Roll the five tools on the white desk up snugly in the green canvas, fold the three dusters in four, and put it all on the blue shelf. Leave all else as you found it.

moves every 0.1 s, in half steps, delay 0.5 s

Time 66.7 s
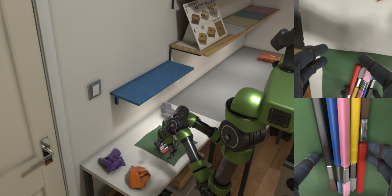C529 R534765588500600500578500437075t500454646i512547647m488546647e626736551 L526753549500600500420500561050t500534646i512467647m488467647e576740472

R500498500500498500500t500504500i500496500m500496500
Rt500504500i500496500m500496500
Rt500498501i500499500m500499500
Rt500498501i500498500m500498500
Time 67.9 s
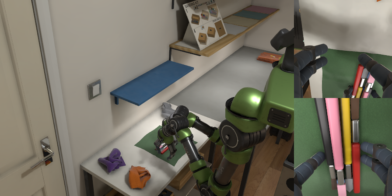C529 R534765588500600500578500438057t500462646i512536647m488536647e625736551 L526753549500600500420500561050t500534646i512467647m488467647e576740472

hold
R503500500
hold
hold
hold
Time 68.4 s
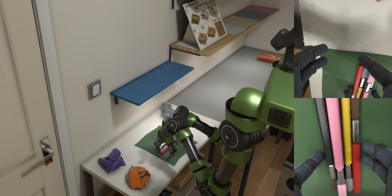C529 R534765588500600500578500438063t500459646i512540647m488539647e625736551 L526753549500600500420500561050t500534646i512467647m488467647e576740472

R504484499 L506500500t500499500i500501500m500501500
R508468500t500501500i500499500m500499500 L508502500
R516456502 L514504500t500496499i500503499m500503499
R524456502t500503500i500497500m500497500 L518506502t500497500i500503500m500503500
R537464501t500503499 L523506503t500496499i500503499
R550474499i500497500m500497500 L525508506t500498500i500503500m500502500
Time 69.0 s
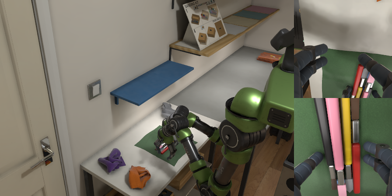C529 R534765589500600500578499438065t500458646i512541647m488541647e625736551 L526753549500600500420500561050t500534646i512467647m488467647e577740472

R561484502t500502500 L527508508t500497500i500502500m500502500
R568492501t500505499i500495499m500495499 L528510509t500494499i500505500m500505499
R571496501t500505500i500495500m500495500 L528510509500502500500t500499500i500501500m500501500
R572498500t500505500i500495500m500495500 L530510508t500495499i500504499m500504499
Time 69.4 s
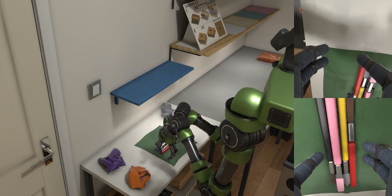C529 R537759589500600500578500438061t500460646i512539647m488539647e626736551 L528754549500600500420500561044t500530645i512470646m488470646e577741472

R574500501500502500500t500504500i500496500m500495500 L530510508t500500501i500501500m500500501
R572500500t500504500i500495500m500495500 L530510508t500495500i500503500m500503500
R571504498t500505500i500495500m500495500 L530512508t500501501i500499501m500499501
R568508498m500495500 L527514508t500496499i500503500m500504499
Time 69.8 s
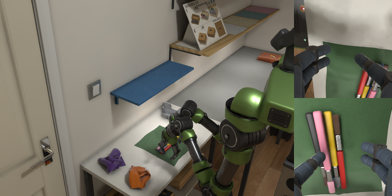C529 R547757589500600500578500438053t500465645i512535646m488535646e633739550 L532756550499600500420500561036t500526645i512474646m488473646e579741471

R561516497t500504500i500495500m500495500 L525520506t500501500i500501500m500502500
R552522494t500504500i500495500m500495500 L525524506500502500500t500497500i500502500
R541530491t500504500 L523528503t500501501m500501501
R531532489i500499500m500498500 L518528502t500497500i500502500m500502500
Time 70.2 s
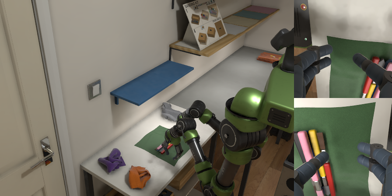C529 R558757590500600500578500437043t500470645i512530646m488529646e642741547 L537758552499600500421500561032t500523645i512476646m488474646e580741470

R520530492i500498500 L511526500t500502500i500500501m500501500
R511526495t500502500i500498500m500498500 L506524500
R504520499t500499500i500501500m500501500 L503518500i500499500
R501516499t500503500i500498500m500498500 L501514499
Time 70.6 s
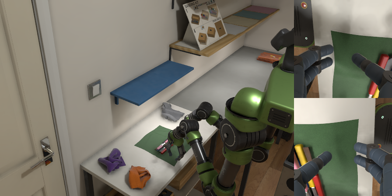C529 R566760589500600500578500437033t500474645i512525646m488524646e650742544 L541761553500600500421500562029t500522645i512477646m488476646e581741469

Rt500499500i500500501m500501500 L501508499
Ri500499500
hold
Rt500499501
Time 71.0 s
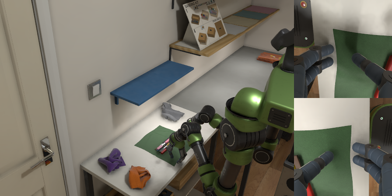C529 R569765588500600500578500437029t500476645i512523646m488523646e654742542 L542765553499600500422500562030t500524645i512477647m488477646e582742467

Ri500501500 Lt500500501
hold
Rt500501500i500499500m500498500 Lt500498500i500502500m500502500
R500504500t500503499i500497499 L500504500t500496499i500503500m500503500
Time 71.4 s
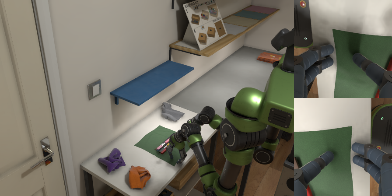C529 R569766588500600500578500437029t500477645i512523646m488523646e654742542 L542766553499600500422499562030t500524645i512477646m488477646e582742467

R499504501t500503500i500497500m500497500 L497504500t500492497i500507498m500507498
R497502503t500502500i500499500m500499500 L496504501t500499500i500500501m500500501
R497502503t500506499i500496499m500495499 L494502503t500497499i500503499m500503499
R497502503t500510497i500492498m500491498 L494500503t500493498i500505499m500506499
R496502501t500511497i500491498m500491498 L494502503t500486495i500511496m500511496
R496500501t500512495i500490497m500490497 L496500504i500510497m500510497
R494498503t500510497i500491498m500491498 L496498504t500491497i500508498m500508498
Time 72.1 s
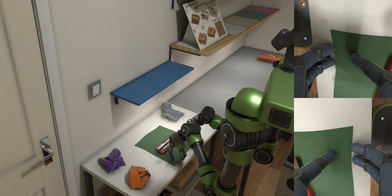C529 R568766589500600500578500437025t500479645i512521646m488522646e654742542 L542766553500600500422500562021t500519644i512481645m488481645e582742467

R496498504i500493498m500493498 L497498503t500495499i500506499m500505499
R496498504t500505499i500495499m500495499 L496498501m500504500
R496498504t500504499i500496499m500495499 L496498501t500497500i500504500m500504500
Rt500504499i500496499 L494498503t500496500i500504500m500504500
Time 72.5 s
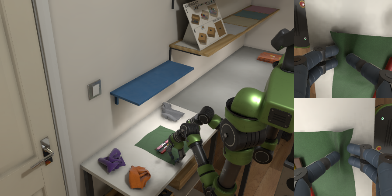C529 R567766589500600500578500437006t500490642i512512644m488513644e653742542 L541766554500600499422500562004t500509640i512488643m488489643e581741468

R497498503m500496499 Lt500496499i500505499m500504499
Rt500504499i500496499m500496499 Lt500495498i500506498m500505498
Ri500495499 Lt500494498i500507498m500506498
Rt500505499m500495499
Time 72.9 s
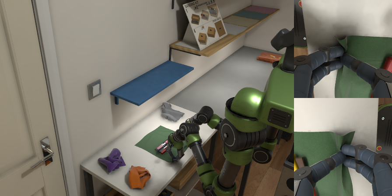C529 R567766590500600500578500437000t500496640i512506643m488507643e652742543 L540766555500600500422500562000t500505640i512492643m488493643e581741468

hold
Ri500495498 Lt500493497i500507497m500506498
Rt500506497i500494498m500494498 L500500500m500507498
Li500508497
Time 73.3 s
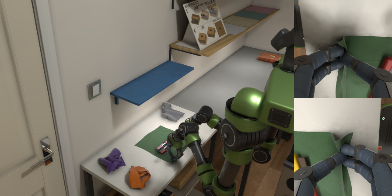C529 R566766590500600500578500437000t500497641i512505643m488506644e651742543 L539766555500600500422500562000t500505641i512493645m488494644e581741469

hold
Rt500507497m500493497 Lt500492497
Ri500494497
Lm500507497
Ri500493498 Lt500491496i500509496
Lm500508497
hold
Ri500493497
Rt500507497
R499498499 L501498499
R497494500 L500494500
R496488501m500493498 L499488501
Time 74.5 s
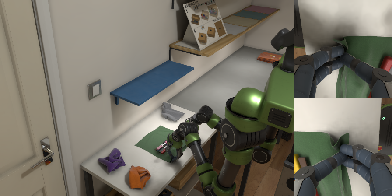C529 R566766590500600500578500437000t500498642i512504645m488504644e651742543 L539766555500600500422500562000t500505642i512493645m488495645e581741469

R496482504i500493497 L496482504
R494476506t500508496 L494474506
R493472507i500492497m500492497 L491470506
R491470506 L491470506
R491472506 L491474506
R494478503 L494480506
L497486503
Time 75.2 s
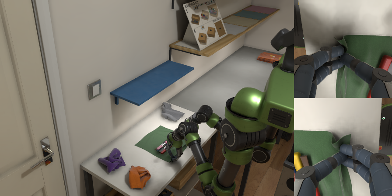C529 R565764591500600500578500437000t500498642i512504645m488504645e650742544 L539764556500600500422500562000t500505642i512493645m488495645e580741470

hold
hold
hold
hold
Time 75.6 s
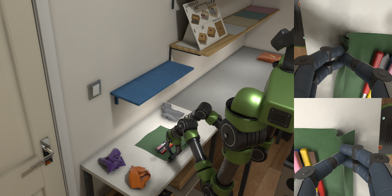C529 R564760592500600500578500437000t500498642i512504645m488504645e647742546 L537760557499600500422500562000t500504642i512493645m488495645e579740473

Rt500506498i500495498m500495498
Rt500500501i500499500m500499500
Rt500499501m500500499
R501500499t500497501i500502500m500502500
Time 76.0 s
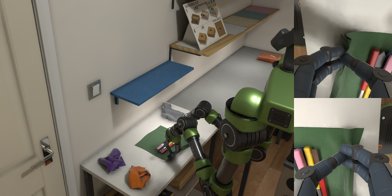C529 R564759592500600500578500437000t500496643i512504646m488505645e646742546 L537759557500600500422500562000t500504642i512493645m488495645e579740474

R503502497t500491502i500507501m500507501
R504504496t500493502i500505501m500504501
R506504494t500490502i500509501m500509501
R506504494t500496501i500503501m500503501
R506504494t500492500i500508500m500508500
R507506496t500497500i500503500m500502500
R507506496t500493500i500508500m500508500
R506506494t500498500i500502500m500502500
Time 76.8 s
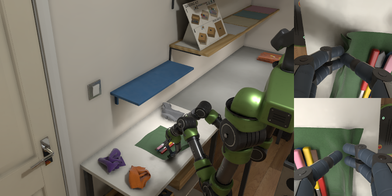C529 R564760592500600500578500437004t500489645i512510646m488510646e647742546 L537759557500600500422500562000t500504642i512493645m488495645e579740474

R506506494t500493500i500507500m500508500
R506506494t500498500i500502500m500502500
R506504494t500493500i500508500m500508500
R506504494t500498500i500502500m500502500
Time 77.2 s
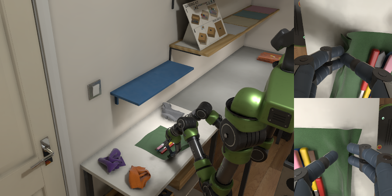C529 R565761591500600500578500437016t500483645i512516647m488516646e648742545 L537759557500600500422500562000t500504642i512493645m488495645e579740474

R506504494t500492500i500508500m500508500
R506506494t500498500i500502500m500502500
R504508496t500494500i500506500m500506500
R504514496
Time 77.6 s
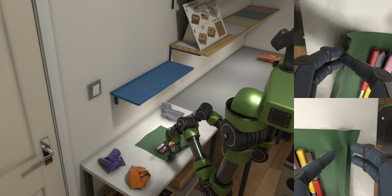C529 R566762591500600500578500437026t500478645i512521647m488521646e649742544 L537759557500600500422500562000t500504642i512493645m488495645e579740474

R503518497
R503518497
R501514499
R501508499
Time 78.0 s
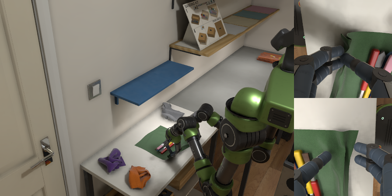C529 R566763590500600500578500437037t500472646i512526647m488526647e650742544 L537759557500600500422500562000t500504642i512493645m488495645e579740474

hold
hold
Rt500501500i500499500m500499500
R500502500t500502500i500498500m500498500
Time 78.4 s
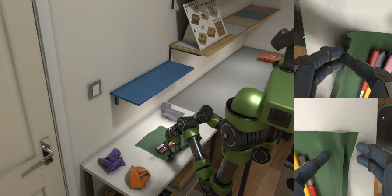C529 R567765590500600500578500437043t500469646i512530647m488530647e652742543 L537759557500600500422500562000t500504642i512493645m488495645e579740474

Rt500506499i500495499m500496499
R499502501t500509498i500492499m500493499
R497502503
Rt500509498i500493499m500493499
R497500503t500508499i500493499m500493499
R497500503t500507499i500493499m500493499
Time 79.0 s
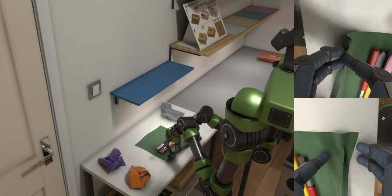C529 R567766590500600500578500437042t500470645i512529647m488529647e652742543 L537759557500600500422500562000t500504642i512493645m488495645e579740474

R497500503t500503500i500496500m500496500
R496500501t500504499i500495499m500495499
Rt500502500i500497500m500497500
R497498500t500504499i500495499m500496499
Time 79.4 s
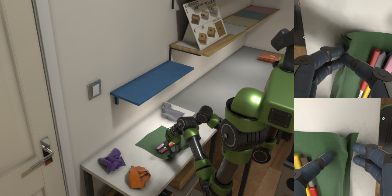C529 R566766590500600500578500437025t500479643i512522646m488522645e651742543 L537759557500600500422500562000t500504642i512493645m488495645e579740474

R499498501t500501500i500498500m500498500
R497498503t500503500i500497500m500497500
R497498503t500501500i500499500m500499500
R497498503t500496503i500501502m500501502
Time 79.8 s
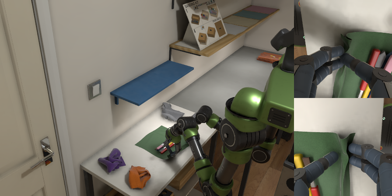C529 R565766591500600500578500437014t500485643i512516645m488516645e651742544 L537759557500600500422500562000t500504642i512493645m488495645e579740474

R497498503t500498503i500499502m500499502
hold
R496500501t500502502i500497501m500497501
Rt500499500i500499500m500499500
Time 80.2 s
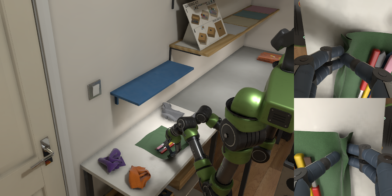C529 R565766591500600500578500437008t500488642i512513645m488513645e650742544 L537759557500600500422500562000t500504642i512493645m488495645e579740474

Rt500504498i500495498m500496498
Rt500508497i500492497m500492497
Rt500510496i500491497m500491497
R501500499i500494498m500494498
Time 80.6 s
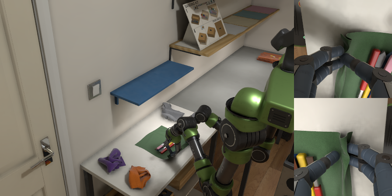C529 R564766592500600500578500437009t500487645i512512647m488513647e649742544 L537759557499600500422500562000t500504642i512493645m488495645e579740474

Ri500496499m500496499
hold
hold
hold
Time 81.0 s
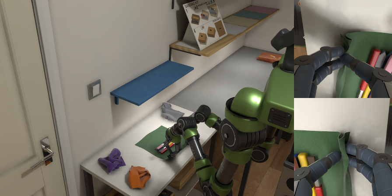C529 R564766592500600500578500437000t500492643i512507645m488507645e649742544 L537759557500600500422500562000t500504642i512493645m488495645e579740474

R499490501 L497496500
R497482503 L496492501
R493472504 L491488506
R491468506 L489486505
R489468508497500497500 L484482510499500496500
R486468511496502493500 L480478514497500494500
R483470514494502491500 L477476519494500491500
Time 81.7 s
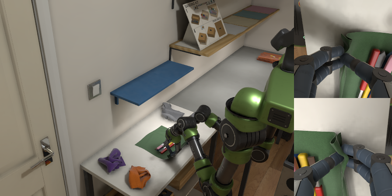C529 R564765592500600500578500437000t500494643i512505645m488506645e648742545 L537759557500600500422500562000t500505642i512493645m488495645e579740474

R480474514493502490500 L474476522493500490500
R480478517490502490500 L471480522490500487500
R478482518489502489500 L470482524490500487500
R477484519489502486500 L468486525489500486500
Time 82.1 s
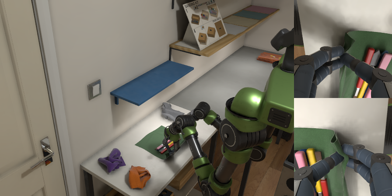C529 R562761594501600499578498437000t500494643i512505645m488506645e644741547 L534756559501600499422501562000t500505642i512493645m488495645e577739477

R476488521489500486500 L467490526487500487500
R476492521489500486500 L466496528489500486500
R474496522487500487500 L464502526490500487500
R476498521487500487500 L466506525490500487500
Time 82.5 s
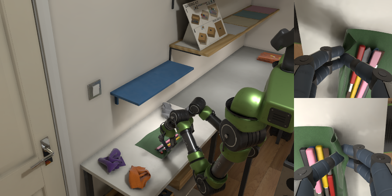C529 R559757596507600494576491436000t500494643i512505645m488506645e636739552 L530753563507600495422509562000t500504642i512493645m488495645e572737485

R474502519489500489500 L468512525490500487500
R474504519490500487500 L468516525490500487500
R476506521492500489500 L470518524492500489500
R477508519492500489500 L471520522492500491500
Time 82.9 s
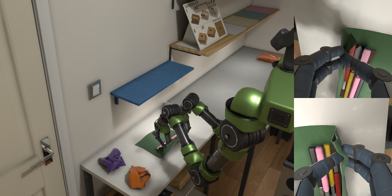C529 R555756600515598488575481437000t500494643i512505645m488506645e628736557 L525753567515598488423519561000t500504642i512493645m488495645e566732494

R478510518492500491500 L473520521492500491500
R481510515493500493500 L478518518
R486508514 L483516514497500494500
R491506508 L489510508
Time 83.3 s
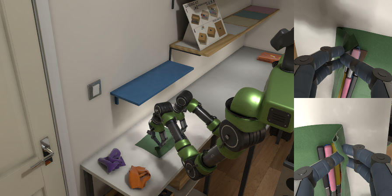C529 R551756603521596482574472438000t500494643i512505645m488506645e620732562 L520755571522596483425528560000t500504642i512493645m488495645e561728500

hold
hold
hold
L501500499
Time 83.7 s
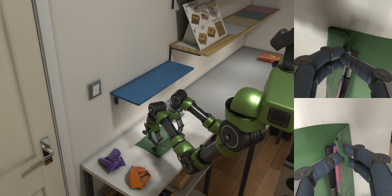C529 R548758605526594478572466440000t500494643i512505645m488506645e616729565 L516758574526594479426533558000t500504642i512493645m488495645e557724504

hold
Rt500505499
R500500500501502501500t500504499 L500500500500500503500t500495498i500506498m500505498
R497500503503502503500i500497499m500497499 L497500500501500504500t500503501i500499500m500498500
R494500506506504506500t500501499i500499499m500499499 L494500503504500507500t500509503i500495501m500494501
